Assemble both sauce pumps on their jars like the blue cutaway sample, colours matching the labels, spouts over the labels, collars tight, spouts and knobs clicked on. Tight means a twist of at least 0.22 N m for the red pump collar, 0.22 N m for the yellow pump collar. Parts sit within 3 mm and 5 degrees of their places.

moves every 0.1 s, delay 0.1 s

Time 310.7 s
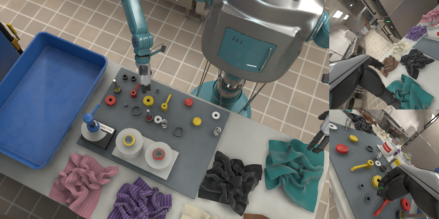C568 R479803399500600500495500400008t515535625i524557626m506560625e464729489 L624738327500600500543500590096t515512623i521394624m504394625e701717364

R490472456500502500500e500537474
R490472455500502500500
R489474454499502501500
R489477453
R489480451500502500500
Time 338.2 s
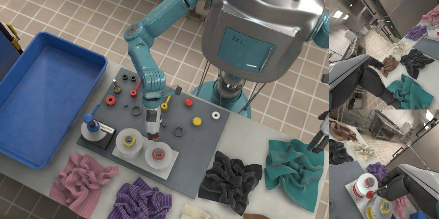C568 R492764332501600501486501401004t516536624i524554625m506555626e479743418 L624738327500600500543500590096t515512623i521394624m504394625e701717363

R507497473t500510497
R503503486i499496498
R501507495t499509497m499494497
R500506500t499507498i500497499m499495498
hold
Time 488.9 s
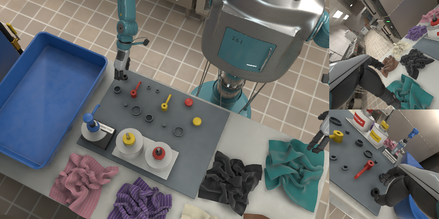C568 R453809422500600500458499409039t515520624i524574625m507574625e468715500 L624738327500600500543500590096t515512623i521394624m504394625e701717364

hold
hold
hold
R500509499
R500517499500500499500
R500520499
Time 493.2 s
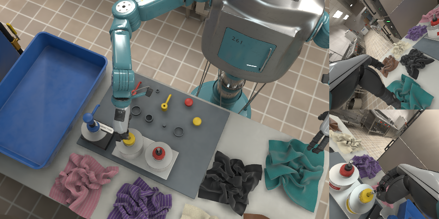C568 R464765336500600501476501403019t514530624i523563625m506565625e466724432 L624738327500600500543500590096t515512623i521394624m504394625e701717363

hold
Ri500497499
hold
R500501500
R501505501
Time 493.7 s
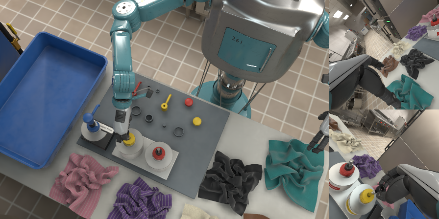C568 R464766336500600500476500403019t514530624i524563625m506564626e465724432 L624738327500600500543500590096t515512623i521394624m504394625e701717364

R502510501
R502513501
R501515500
R500521500
R500528500
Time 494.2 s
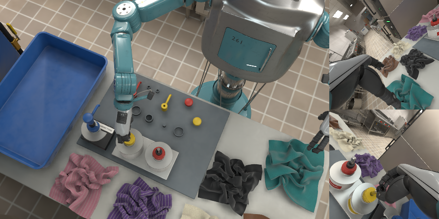C568 R465772337500600500476500403019t514530624i524563625m507564626e466728433 L624738327500600500543500590096t515512623i521394624m504394625e701717364

R500528500
R500524500
R500514500
hold
hold
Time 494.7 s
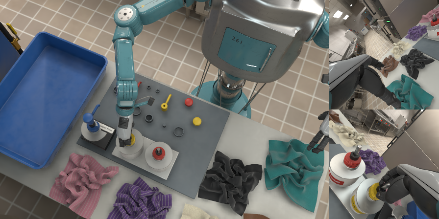C568 R465783337500600500476500403019t514530624i524563625m506564626e466732433 L624738327500600500543500590096t515512623i521394624m504394625e701717364

Rt501505499i499499500m500497499
Rt500502500i500499500m500499500
Rt500499500i500501500m500501500
Rt500499500i500501500
Rt500498500i500502500m500502500
Rt500497500i500503500m500503500
Rt500494500i500506500m500506500
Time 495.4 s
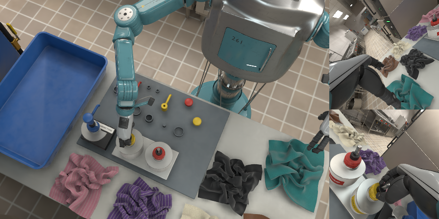C568 R465783337500600500476500403023t514528625i524565625m507566626e466732433 L624739327500600500543500590096t515512623i521394624m504394625e701717364

Rt501491500i500509500m500509500
hold
hold
Ri500502500
hold
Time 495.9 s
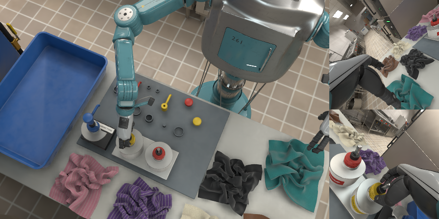C568 R465783337500600500476500403042t515519625i524575625m507576626e466732433 L624738327500600500543500590096t515512623i521394624m504394625e701717364

R500498500
R500490500
R500479501
R500466504500499500500e496484504
R500459510500497500500e493479511
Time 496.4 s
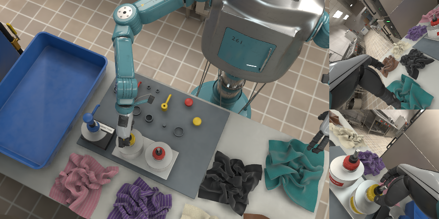C568 R465775337500600500477500403042t515518625i524575625m507576626e465729434 L624738327500600500543500590096t515512623i521394624m504394625e701717364

R500468524500492500500
R499486537500488500500
R498506545500486500500
R499522548500485499500
R500532548501485499500
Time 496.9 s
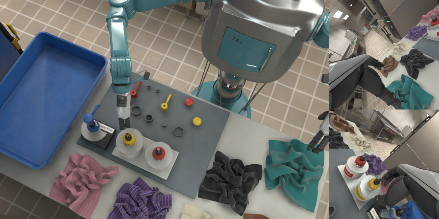C568 R465770356499600499497499400042t515518625i524575625m507576626e460726452 L624738327500600500543500590096t515512623i521394624m504394625e701717364

R500536546501485500500
R499537545500485500500
R499537545500486499500
R499536545501486499500
R500536545501486499500
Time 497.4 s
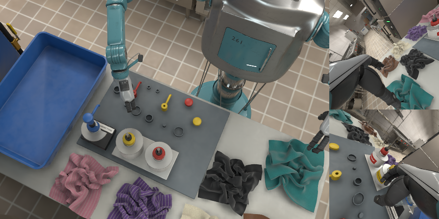C568 R464789380500600500523500403042t515518625i524575625m507576626e460728473 L624738327500600500543500590096t515512623i521394624m504394625e701717364

R500537544500486500500
R499536541500487500500
R499530530500490500500
R499523519500494500500
R500513509
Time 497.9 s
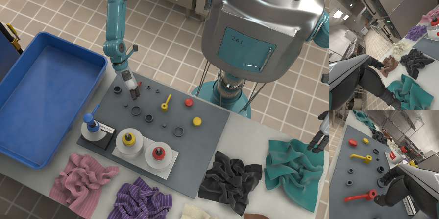C568 R464806398500600499542499409042t515518625i524575625m507576626e461727483 L624738327500600500543500590096t515512623i521394624m504394625e701717364

R500505503501499500500
hold
hold
R500508499
R499516499
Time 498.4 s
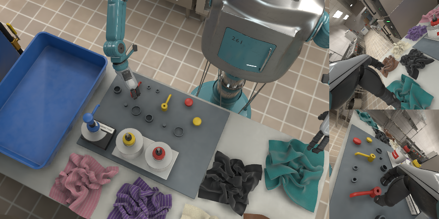C568 R464808398500600500542500409042t515518625i524575625m507576626e461728482 L624738327500600500543500590096t515512623i521394624m504394625e701717364

R500520500
R500517500
R500511501
hold
hold
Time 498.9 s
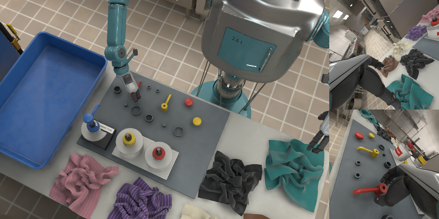C568 R464815399500600500542500409042t515518625i524575625m507576626e461731480 L624738327500600500543500590096t515512623i521394624m504394625e701717364

hold
Rt500506500i500495500m500493500
Rt500512500i500489500m500488500
Rt500513500i500488500m500487499
Ri500491500m500495499
Rt501506498i499498499m500496498
Rt502516494i499495497m499492496
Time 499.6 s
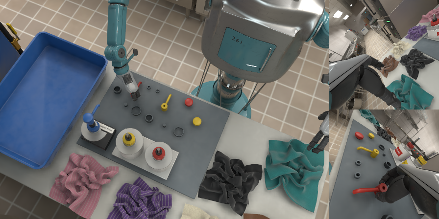C568 R464815399500600500542500409023t515528625i524565626m507566626e461731480 L624738327500600500543500590096t515512623i521394624m504394625e701717364

Rt503525490i498490496m499487495
Rt502524491m499488495
R500495499i498488497m500487495
R501486499t501522492
R503475493
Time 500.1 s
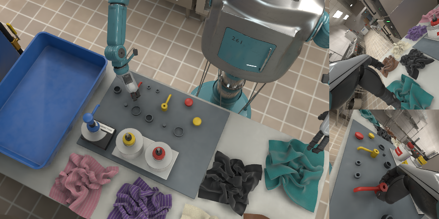C568 R464814398500600500542500409020t516530624i524565625m506565625e461730481 L624739327500600500543500590096t515512623i521394624m504394625e701717364

R507466484
R511464472
R515468462e496501478
R517470457e496503470
R517471455e497503465
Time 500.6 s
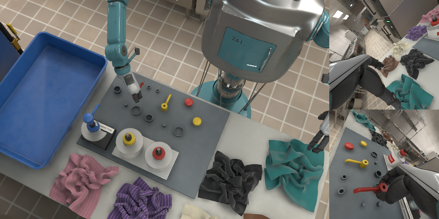C568 R470795383500600500542500409020t515530624i524565625m507565625e460729473 L624738327500600500543500590096t515512623i521394624m504394625e701717364

R518472456e498502462
R518471456
R518471456
R518471455
R518472456
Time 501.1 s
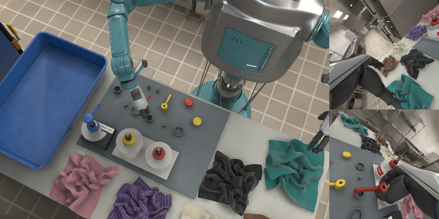C568 R478782362500600500542500409020t515530624i524565625m507565625e460730451 L624738327500600500543500590096t515512623i521394624m504394625e701717363

R518471456
R518471456
R518471456
R518473455
R518477455e524485456
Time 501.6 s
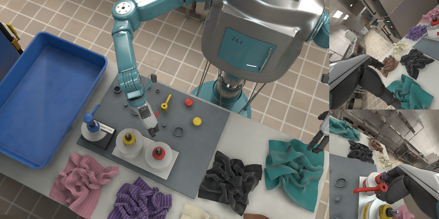C568 R488767339500600501542500409020t515530624i524565625m507565625e468725427 L624738327500600500543500590096t515512623i521394624m504394625e701717363

R516484460
R512491469
R508499481
R503505492
R500506498
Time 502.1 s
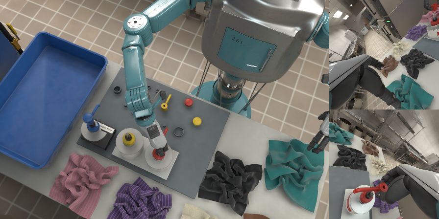C568 R494761322500600501542500409020t515530624i524565625m507565625e477722414 L624739327500600500543500590096t515512623i521394624m504394625e701717363

R499504500
hold
hold
hold
R499505501
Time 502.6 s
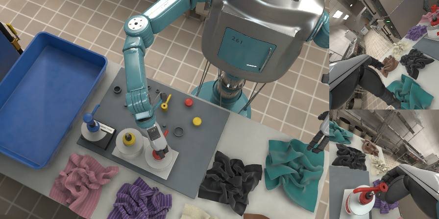C568 R494763322500600500542500409020t515530624i524565625m507565625e477723414 L624739327500600500543500590096t515512623i521394624m504394625e701717364

R499509501500499500500
R499512501
R500511500
R500512500
R500512500
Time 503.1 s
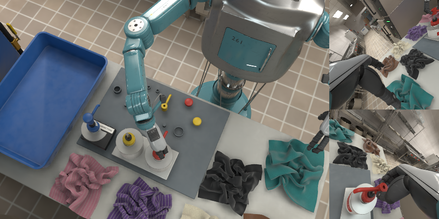C568 R494768323500600500543500410020t515530624i524565625m507565625e477726414 L624738327500600500543500590096t515512623i521394624m504394625e701717364

R500508500
hold
hold
hold
R500505500t501524492i498488496m499486495
R500509500
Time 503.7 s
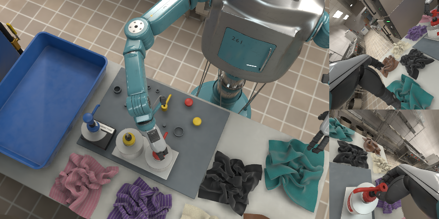C568 R494771322500600500543499410020t515530624i524564625m507565625e477727414 L624738327500600500543500590096t515512623i521394624m504394625e701717364

R500513501
R500516501t501525490
R499516501
R499514501t503526490
R499506501
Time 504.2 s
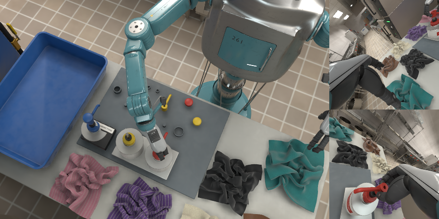C568 R494771322500600498543498410019t515530623i524564625m506564625e477728415 L624738327500600500543500590096t515512623i521394624m504394625e701717364

R499499501
R499498501
hold
R500499501
hold
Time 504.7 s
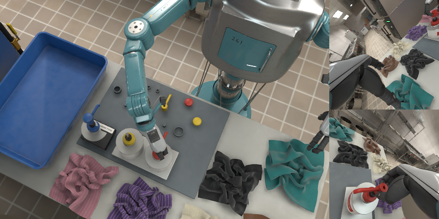C568 R494771323500600500543500410020t515530624i524564625m506565625e477727415 L624738327500600500543500590096t515512623i521394624m504394625e701717364

Rt502520494i499491498m499490496
Rt501507498i500497499m500496498
Rt500499500i500501500m500501500
Rt500499500
Rt500499500i499502500m500502500
